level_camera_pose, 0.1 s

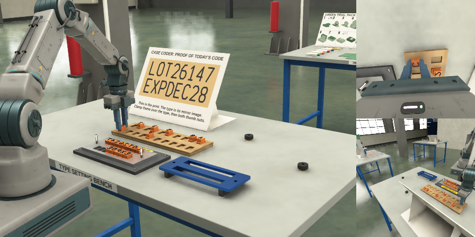R -230 500 1572, 1 100 0, 66 -1 75, 21. Base. Camera 535, -1 29 96, 100 5 0
R443625643501600500566499575021 B500500500

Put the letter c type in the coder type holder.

R442622643501600500566499575000
